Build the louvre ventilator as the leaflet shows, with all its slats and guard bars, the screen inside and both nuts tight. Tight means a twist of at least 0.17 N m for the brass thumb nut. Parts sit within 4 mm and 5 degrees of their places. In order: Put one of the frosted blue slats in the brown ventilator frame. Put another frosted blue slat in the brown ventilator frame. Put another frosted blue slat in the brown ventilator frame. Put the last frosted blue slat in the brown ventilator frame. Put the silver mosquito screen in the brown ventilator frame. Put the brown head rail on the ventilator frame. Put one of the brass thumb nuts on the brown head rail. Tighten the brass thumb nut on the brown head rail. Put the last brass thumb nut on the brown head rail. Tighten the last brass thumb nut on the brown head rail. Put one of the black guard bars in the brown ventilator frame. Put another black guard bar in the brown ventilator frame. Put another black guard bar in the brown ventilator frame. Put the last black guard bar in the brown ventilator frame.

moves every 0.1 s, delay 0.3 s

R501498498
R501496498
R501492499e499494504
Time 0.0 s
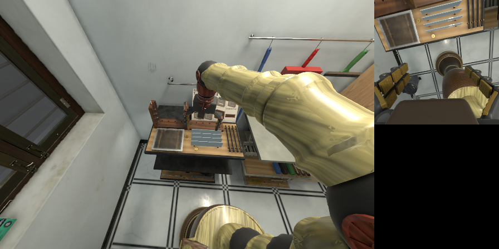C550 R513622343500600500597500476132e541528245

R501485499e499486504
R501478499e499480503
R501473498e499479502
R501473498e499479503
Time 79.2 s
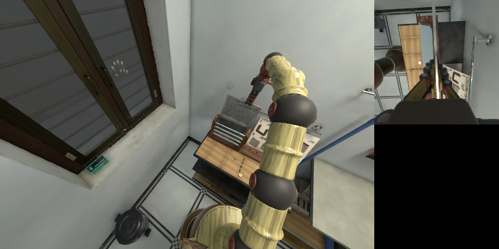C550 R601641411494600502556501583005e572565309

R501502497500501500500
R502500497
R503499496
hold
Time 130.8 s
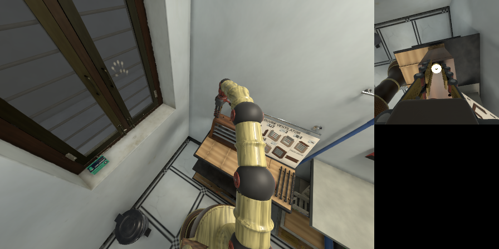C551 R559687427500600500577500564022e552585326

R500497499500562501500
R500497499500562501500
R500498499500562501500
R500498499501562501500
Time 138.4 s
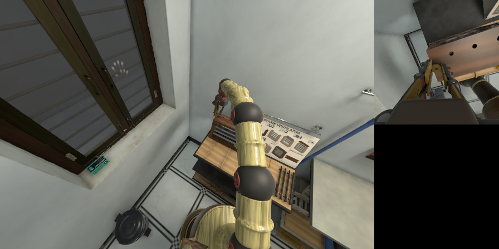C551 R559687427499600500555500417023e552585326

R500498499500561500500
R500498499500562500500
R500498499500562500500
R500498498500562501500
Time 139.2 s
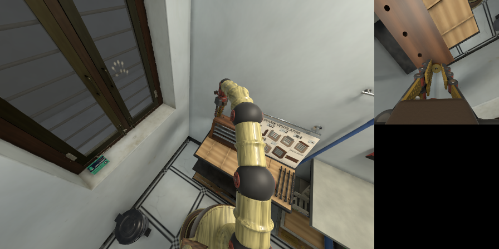C551 R559687428499600500407499464022e552586326

hold
R501498498500500500514
R501498498500500500508
hold
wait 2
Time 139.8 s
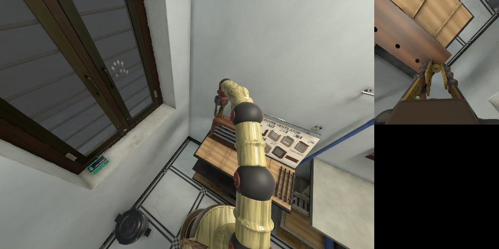C551 R559687428499600500401499486022e552586326

R501498498
R501498498501496500500
R501498498501475500500
R501498498500452500500
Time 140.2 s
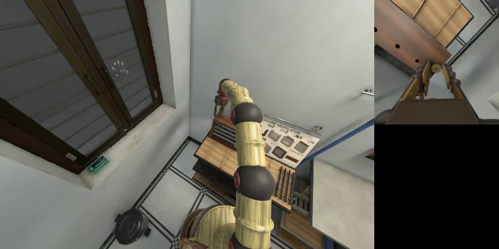C551 R559687428499600500401499486031e552586326

R500498498500441500500
R500498498500438500500
R501498498501438500500
R501498498501438500500
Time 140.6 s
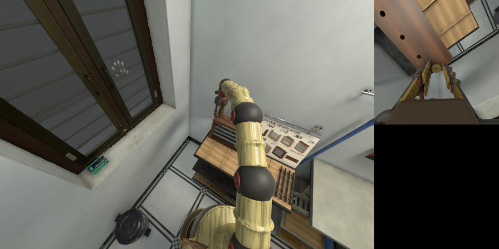C551 R559687428499600500412499453031e552586326

R501498498500439500500
R501498498500439500500
R501499498500438500500
R501498498500438500500
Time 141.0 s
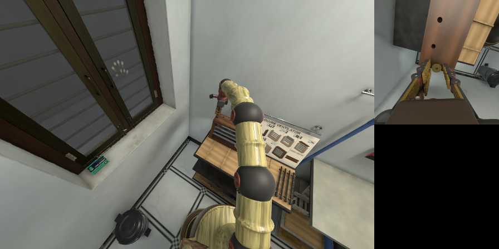C551 R559687427499600501482500402031e552585326

R501498498500438500500
R501498498501439500500
R501498498501439500500
R501498498501438500500
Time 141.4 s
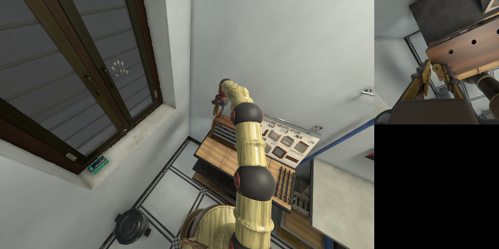C551 R559687428499600500566501425031e552586326

R501498498500438500500
R501499498500439499500
R501499498501439499500
R500498498501438500500
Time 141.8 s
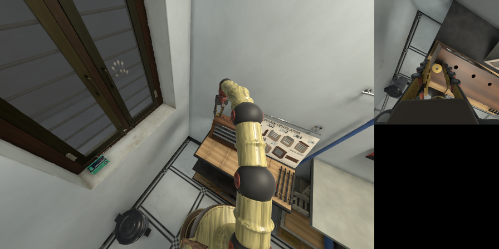C551 R559686428499600500600501504031e553586326

R500497498500438500500
R501498498500438500500
R501499498500438500500
R501498498501439500500
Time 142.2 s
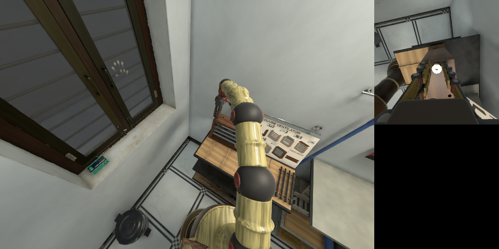C551 R559687427499600500559500581031e552586326

R501498498501439500500
R501497498501438500500
R501498498500438500500
R501498498500443500480
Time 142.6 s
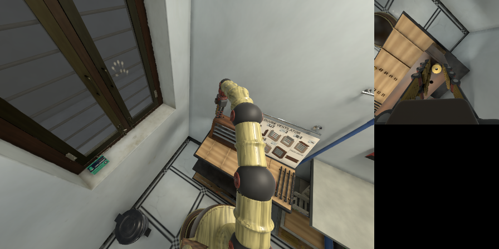C551 R559687427499600500474500597031e552586326

R500499498500464500500
R500498498501486500500
hold
R501497498
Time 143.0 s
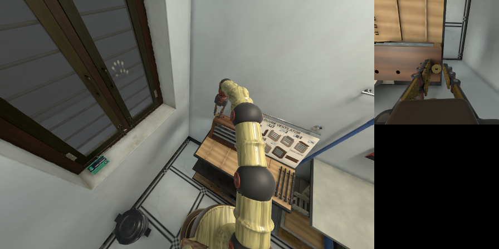C551 R559687428499600500409499542031e552587326

hold
Re500508509
hold
hold
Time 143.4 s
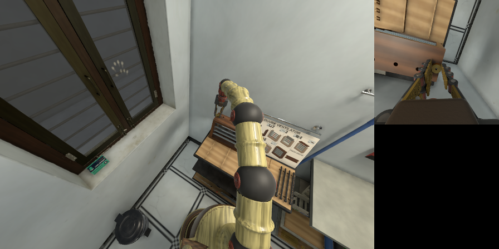C551 R559687427499600500405499530023e552586326

hold
R501497498500520500500
R500497498500540500500
R501497498500550501500
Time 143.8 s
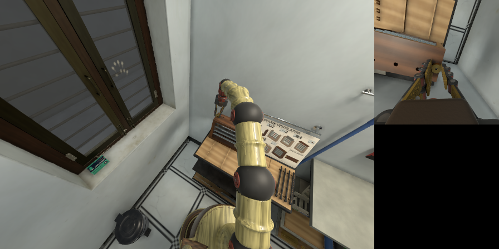C551 R559687427499600500405499530022e552586326

R501497498500550501500
R501497498500550500500
R500497498500550500500
R500497498500550500500
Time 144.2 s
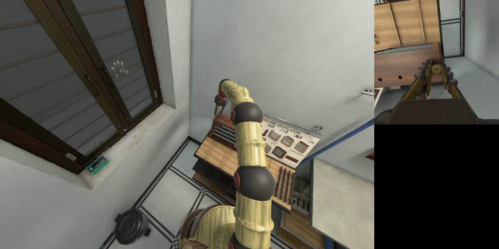C551 R559687427499600500428499570022e552585326

R500497498500550501500
R500497498500551501500
R500497498500549501500
R500497498499541501500
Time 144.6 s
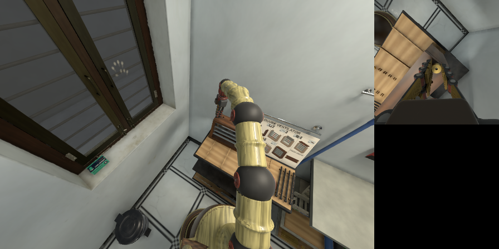C551 R559687427499600500493499600022e552585326

R500497497499533501500
R500497497500529501500
R500497497500528500500
R500497497500528500500
